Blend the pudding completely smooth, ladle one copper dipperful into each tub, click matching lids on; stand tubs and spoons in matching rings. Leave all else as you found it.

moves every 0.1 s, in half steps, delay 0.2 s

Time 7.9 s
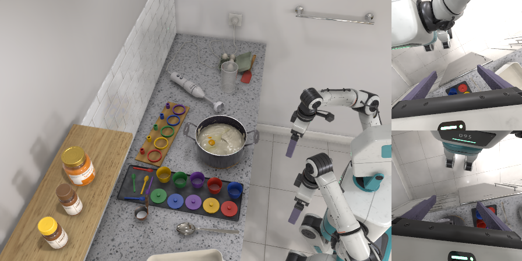C551 R602789466500600500448500415128e668750488 L592785393500600500448500415128e620754333

hold
R500496500 L500496500
R500486500e500486500 L500486500e500486500
R500472500e500470500 L500472500e500470498
R500460500e500460500 L500460500e500460500
R500450500e496460497 L500450500e499456504
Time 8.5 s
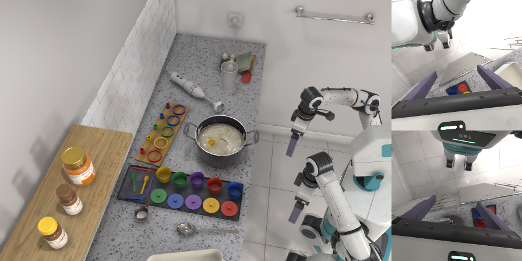C551 R602785466500600500448500415128e668747488 L592782393500600500448500415128e620751334

R500450500e496460497 L500450500e499456504
R500458500e498460498 L500456500e500458500
R500462500e500460500 L500462500e500460500
R500460500e500460500 L500462500e500460500
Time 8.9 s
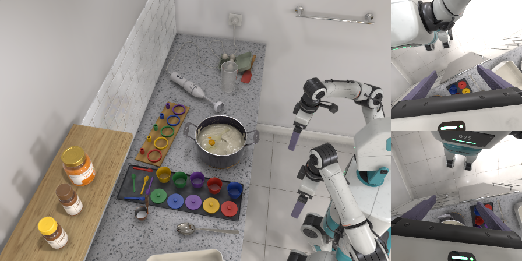C551 R603775466500600500448500415128e667738488 L592771393500600500448500415128e620741334

R500460500e500460500 L500460500e500460500
R500462500e500460500 L500462500e500460500
R500462500e500460500 L500462500e500460500
R500462500e500460500 L500462500e500460500
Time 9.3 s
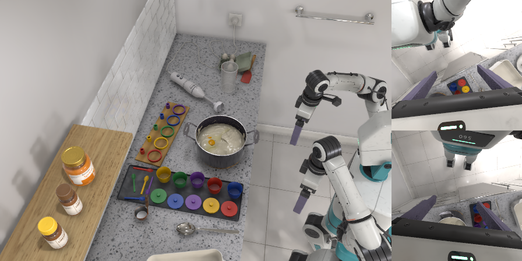C551 R603766466500600500448500415128e667729488 L592763393500600500448500415128e620733334

R500460500e500460500 L500460500e500460500
R500462500e502460502 L500462500e500460498
R500470500e505458505 L500470500e499462494
R500484500e505472505 L500486500e499476494
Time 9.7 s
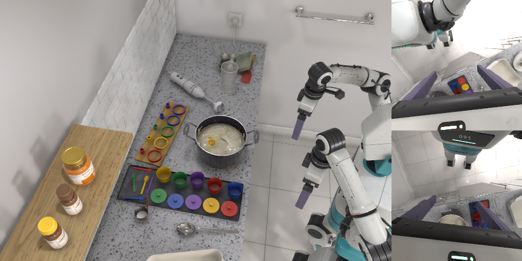C551 R603757466500600500448500415128e667721488 L592754393500600500448500415128e621724334

L500496500
hold
hold
hold
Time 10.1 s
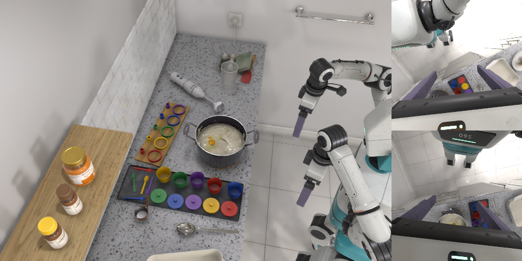C551 R602755466500600500448500415128e668717488 L592752393500600500448500415128e620721333

R500500500
L502500502502500498500
L503502507507498497500
L506504511513494494500
L510504516520492491500e503512480
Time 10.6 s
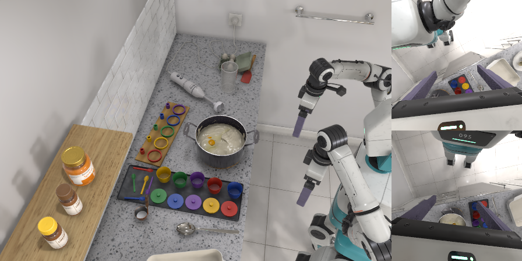C551 R602755466500600500448500415128e668717488 L593753394501600502448503414128e620721333

L513504522526490488500e506516475
L517500531533488483500e505520468
L522494538538486478500e502526464
L525486543543482473500e501532460
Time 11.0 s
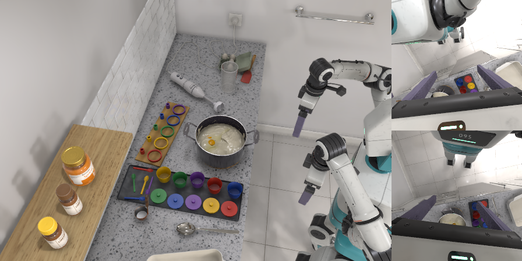C551 R603755466500600500448500415128e668717488 L595753399510597522456524413128e621725327

L526474549550480466500e499540455
L528458551555478458500e498546453
L526438549559478449500e496554453
L521418544560478441500e491560454
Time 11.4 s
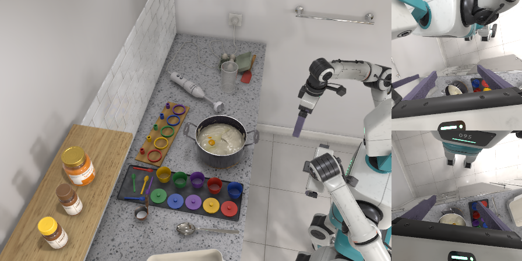C551 R602755466500600500448500415128e668717488 L601748409527578557480562425128e621733318

L513400534560478431500e489566454
L500386522560480421500e485570457
L481376505559484410500e478578462
L459374489555490400500e473582469
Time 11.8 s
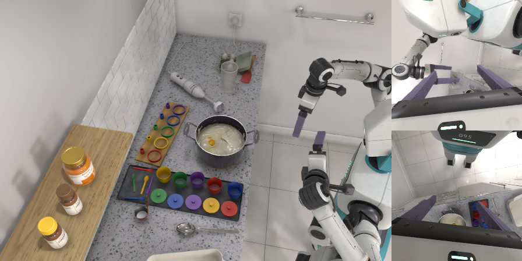C551 R602755466500600500448500415128e668717488 L604727417542525587531586460128e619747308

L435382477551498389500e465582478
L409402471544508381500e460582485
L388434478535518374500e452580496
L377472496525528370500e446580505
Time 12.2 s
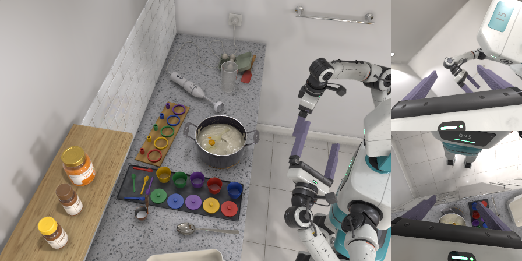C551 R602755465500600500448500415128e668717488 L591702413531459586590542487128e611764303

L378512525515536369500e441576517
L388532541505530385500e450556518
L401536538495514408500e467532515
L412538532488504423500e478518513
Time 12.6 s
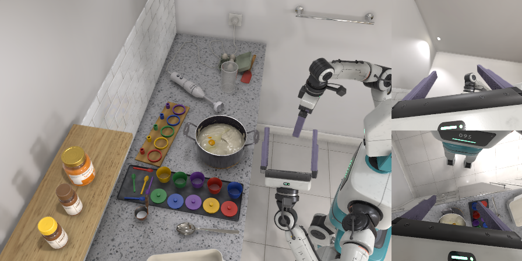C551 R602755466500600500448500415128e668717488 L565702416496435576583455466128e600780306

L422548530486504427500e478514513
L420562533487506421500e472514520
Re502496502 L415582537490510411500e466514525
Re500502500 L419596539493510408500e463512530
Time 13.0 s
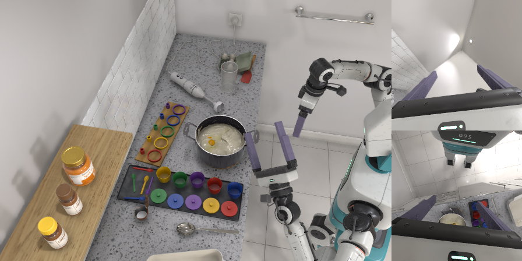C551 R603755465500600500448500415128e668717488 L547713424467455583541414469128e594784310

L436606544493510408500e458512534
L458610546490508409500e460506534
L477610543488506415500e464502535
Re500500502 L494608538485502420500e466500535
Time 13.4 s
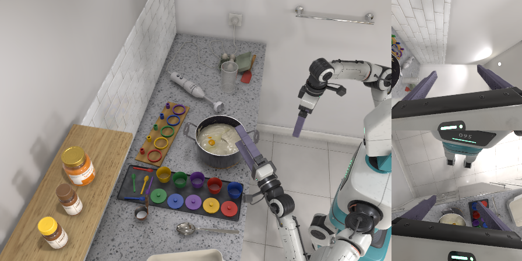C551 R602755466500600500448500415128e668717488 L533735434454489588473407474128e586786317

L505606531482500424500e466498535
L516598525481498430500e468496535
L525590518480496438500e470494534
L531582511479494444500e474492532
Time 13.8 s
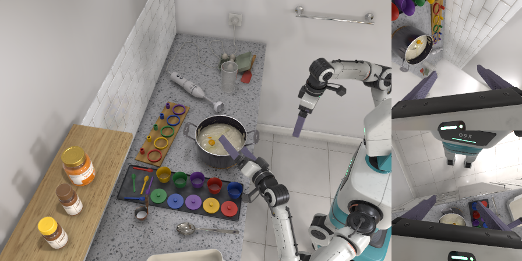C551 R602755466500600500448500415128e668717489 L534758441459526587426435485128e579786325

Re502498502 L534572505478492450500e479488531
L535564500477492458500
L533554495478492464500
L530546493479492468500
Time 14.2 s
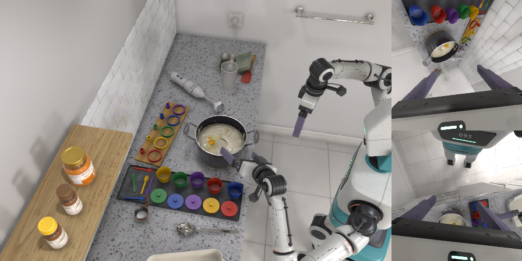C551 R602755466500600500448500415128e668717489 L542774443470554579407465488128e574784331

L526538492482494473500
L522530491485494479500
L518522491486494484500
L513516492490496488500
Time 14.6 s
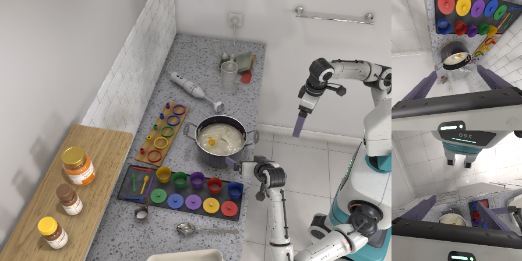C551 R602755466500600500448500415128e668717489 L547783441479569569402483486128e572782336

L509510495493498493500
hold
L502502500
hold
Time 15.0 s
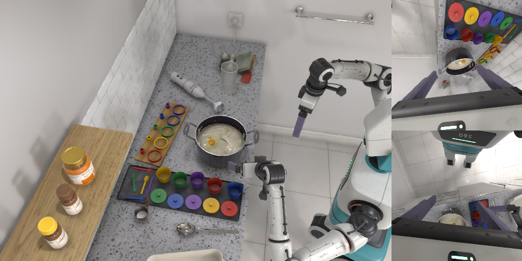C551 R602755466500600500448500415128e668717489 L549785440482574565402489485128e571781337

hold
hold
B500500498
B500500491
B500500481
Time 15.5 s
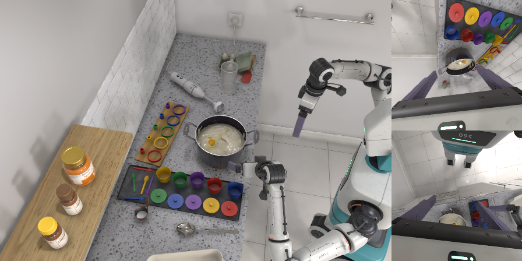C551 R603755466500600500448500415128e668717489 L550785440482574565402488485128e571781338

B500500471
R502500502 B500500461
L500500502 B500500451
B500500443
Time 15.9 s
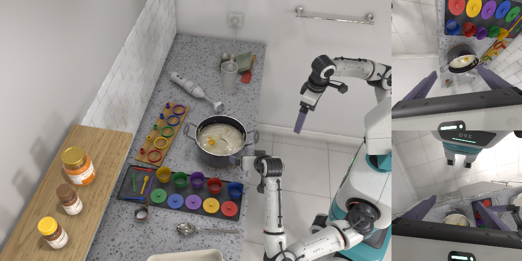C551 R607755472500600500441500419128e674717490 L552785451487574566401488494128e565781347

L502500502 B500500436
B500500430
B500500426
R502500502 B500500423
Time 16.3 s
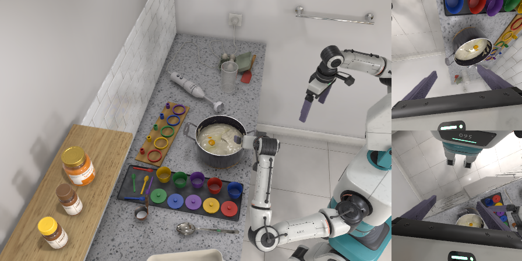C551 R619755486500600500427500432128e688717490 L561785475500574567401489513128e553781371

B500500421
B500500421
B500500422
L500498500 B500500425
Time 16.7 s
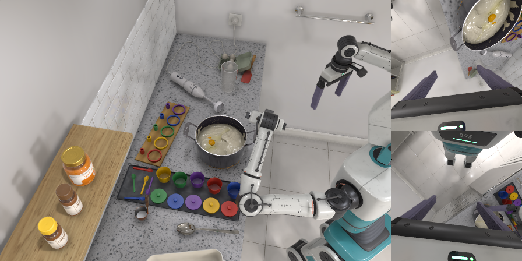C551 R637755499500600500413500451128e706717487 L578785503516574565407489536128e546781403

B500500429
L500500500 B500500435
B500500441
R498500498 B500500449
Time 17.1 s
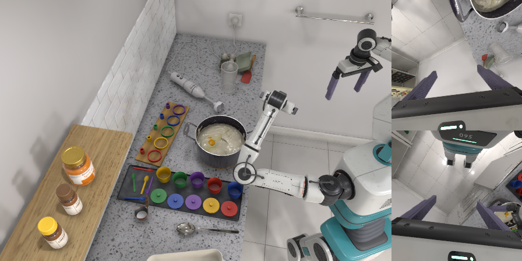C551 R656755507500600500404500472128e720717480 L599785523530574560417488555128e546781433

B500500458
L498500500 B500500468
R498500500 B500500478
L496500497 B500500488
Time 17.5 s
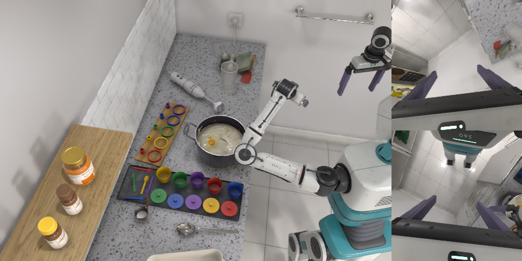C551 R668755509500600500401500485128e728717474 L614785533537574556425488565128e550781451

R498500500 B502500496
B507500500
B514500501
B522500500
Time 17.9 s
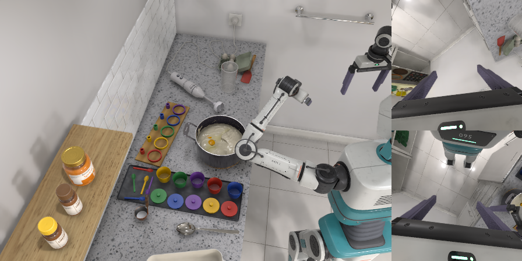C551 R669755510500600500401500487128e729717475 L616785535539574555427488567128e550781455

B530500500
B537500500
B544500500
B550500499
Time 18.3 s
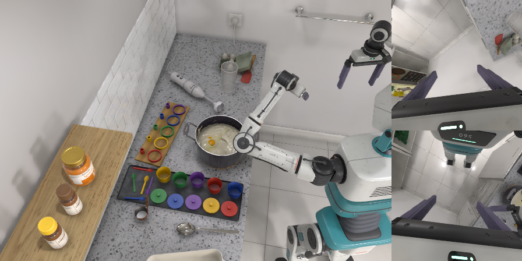C551 R668755523500600500401500487128e727717487 L614785547538574555427488567128e548781467

B555500499
B559500500
B563500500
B566500500
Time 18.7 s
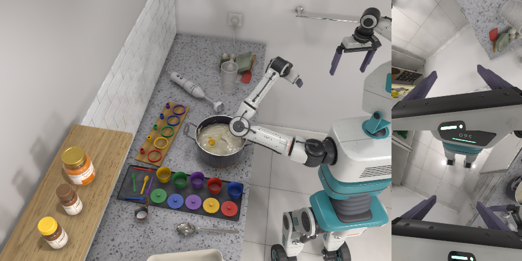C551 R665755546500600500401500487128e724717510 L611785571539574555427488567128e545781490

B568500500
B570500500
B571500499
B571500499
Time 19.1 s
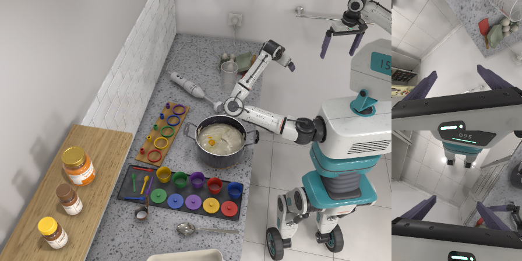C551 R661755576500600500401500487128e720717540 L607785601539574555427488567128e541781520

B570500500
B568500500
B566500500
B562500500
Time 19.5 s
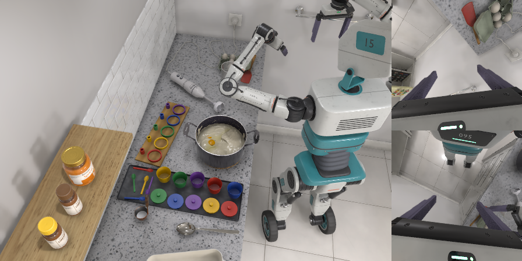C551 R657755607500600500401500487128e716717570 L603785632539574555427488567128e537781551

B558500500
B553500499
B548500499
B541500500
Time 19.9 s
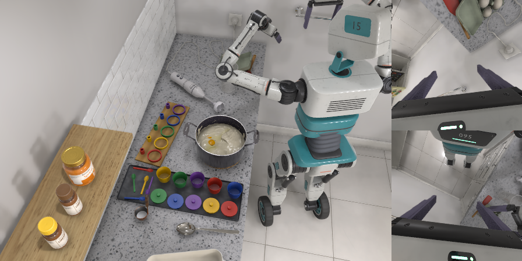C551 R653755632500600500401500487128e713717596 L600785657539574555427488567128e534781576

B535500500
B528500500
B521500500
B513500500
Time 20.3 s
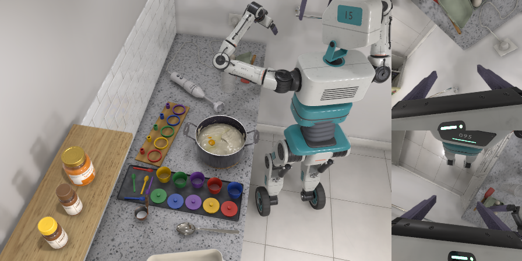C551 R651756648500600500401500487128e711717612 L598785673539574555427489567128e532781592

hold
B501500503
B500500508
B500500515
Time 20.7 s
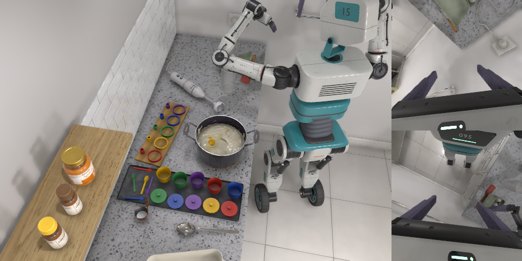C551 R651755651500600500401500487128e710717615 L597785676539574555427488567128e531781595

B501500521
L498500500 B502500527
R498500500 B502500533
L498500500 B501500539
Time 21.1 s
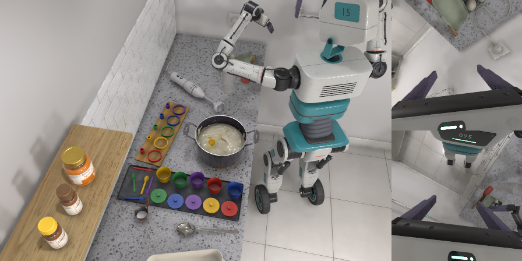C551 R645755651500600500402500481128e707717618 L590785672535574557423488563128e529781587

B501500545
B502500550
B503500555
B503500560
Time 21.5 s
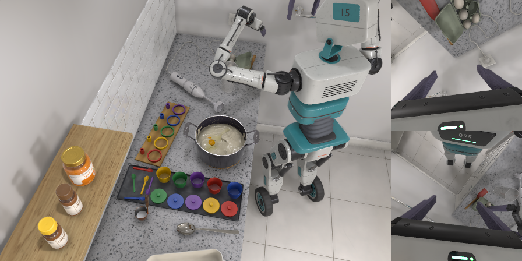C551 R633755648500600500405500468128e698717624 L575785662527574562415488552128e526781570

B502500564
L498500498 B502500568
B502500572
R498500500 B503500575
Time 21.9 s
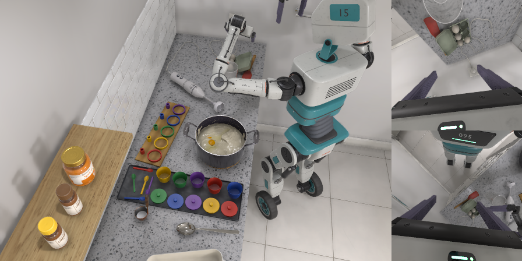C551 R616755642500600500413500450128e684717630 L557785644515574566407488534128e527781544

B503500578
B503501580
B503501582
L500500498500498500500 B503500583
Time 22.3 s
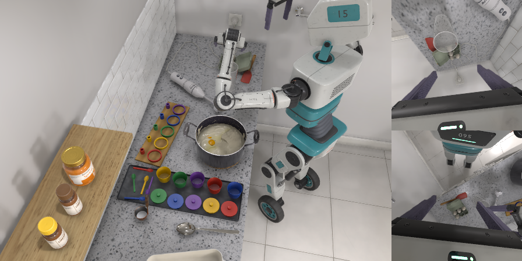C551 R597755629500600500427500431128e666717634 L539785618499574567401488511128e534781513

B503500584
B503500584
B503500584
B503500584
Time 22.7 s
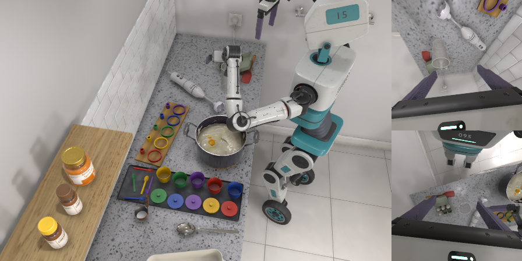C551 R581755611500600500447500415128e647717634 L528785586481574565402488485128e549781483

B503500583
B503500581
B503500579
B503501576
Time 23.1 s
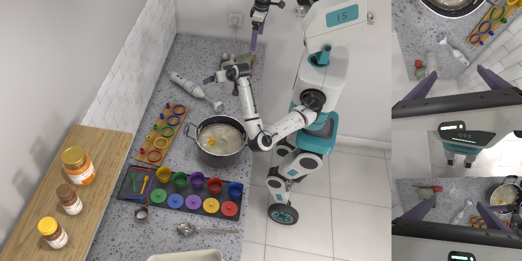C551 R570755590500600500470500405128e628717629 L526785552466574558409488461128e572781458

B503501573
B503500570
B502500567
B502500562
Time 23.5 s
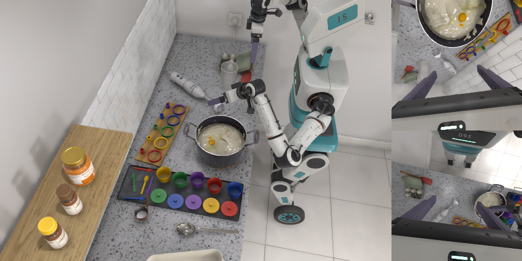C551 R565755570500600500493500400128e613717620 L530785522454574549420488441128e596781441

B502500558
L500500502 B502500553
R500500502 B502500548
B502500542
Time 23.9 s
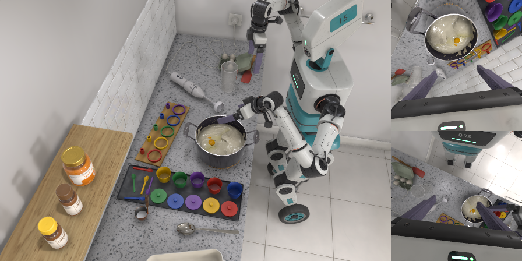C551 R565755553500600500511500401128e603717611 L539785500446574540432488428128e618781432

B501500537
B501500531
B501500524
R500500502 L498500502 B501500518
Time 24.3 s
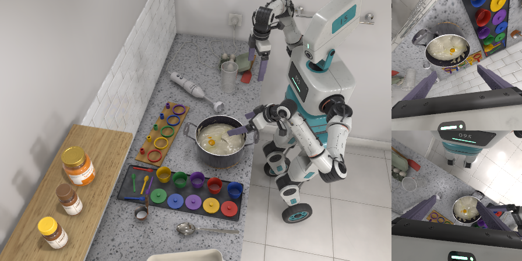C551 R566755542500600500522500402128e597717605 L546785487441574533440488421128e633781428

B500500512
R500500502 L498500502500502500500 B500500506
hold
hold
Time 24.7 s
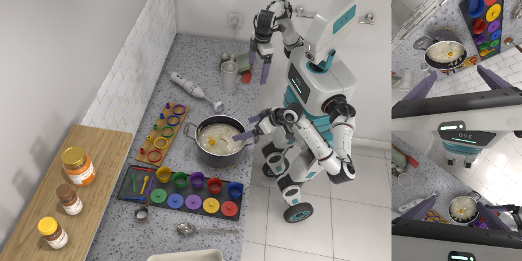C551 R567755539500600500526500403128e595717602 L549785483440574531443488419128e638781428

hold
hold
R493506507497500504462 L508496501500498500462
R481514515493500507500e487498544 L515490505502496498500
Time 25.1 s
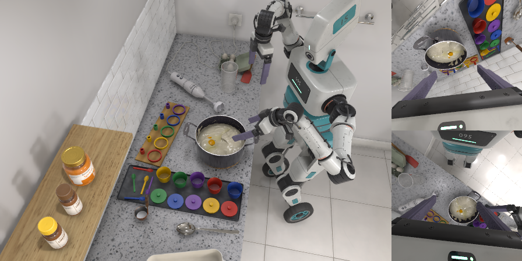C551 R567755539500600500526500403128e595717603 L549785483440574531443488419128e638781428

R467524529484500510500e470504582 L531478509505494497500
R453536541477500515500e459516613 L545468511507490497500
R443542550472498520500e454532630 L558458516507486497500
R439544553472498522500e466540634 L566454517507484495500
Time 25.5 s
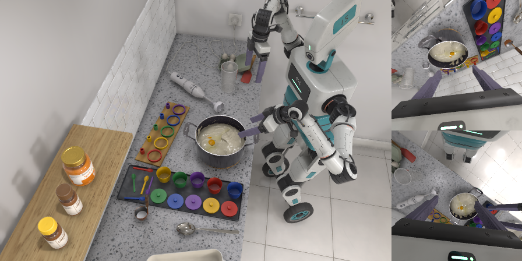C551 R560761545492599489526492404094e590718619 L555781484440574531447492416090e640780427

R436546554472498524500 L560458516509486495500
R436546554470500523500 L550466514507488495500
R438546557470500521500 L537476510505492495500
R438546559472498522500 L521486507503496496500
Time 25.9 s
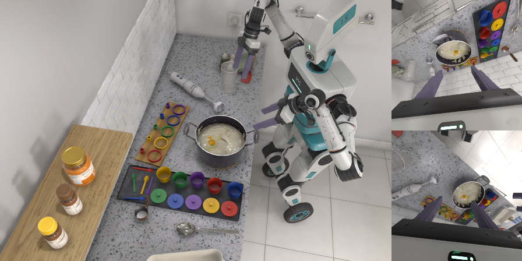C551 R546771556475591468530476408090e585728648 L568772488439574528457498410090e643775427

R436544556472498522500e514580604 L508494501
R438544555472500522500
R438542555472500522500 L500500500
R438542557470498521500
